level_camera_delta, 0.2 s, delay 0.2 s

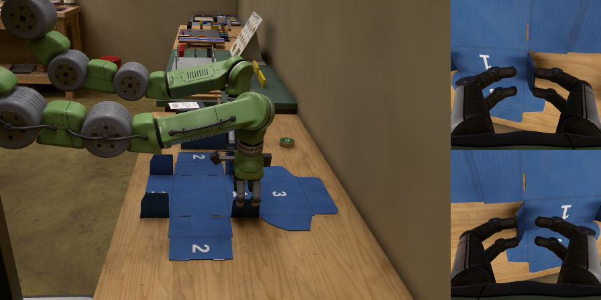R 70 535 881, -1 98 20, -7 -20 98, 26, tips 18 -20 129, 18 22 131, -18 22 131, -18 -20 129. L 53 536 1128, 2 98 -20, -7 20 98, 26, tips 18 20 128, 18 -22 131, -18 -22 131, -18 19 128. Base. Camera 603, 2 42 91, 100 -4 0

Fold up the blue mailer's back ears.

R496509554508500499501t500499502i500500500m500501500r500499501 L503509446492500497501t500501502i500500501m500500501r500502502 B500500500
